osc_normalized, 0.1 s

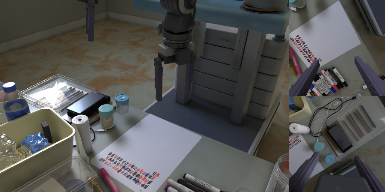R 618 -244 292, 16 -3 -99, -63 -77 -8, 80. L 643 88 201, -1 1 -100, -89 46 1, 80. Camera 1172 375 561, -69 -50 -53, -59 81 0

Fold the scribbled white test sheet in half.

[0.011, 0.005, 0.010, 0.004, -0.037, -0.067, -1.00, 0.045, -0.052, -0.060, -0.001, -0.010, 0.110, -1.00]
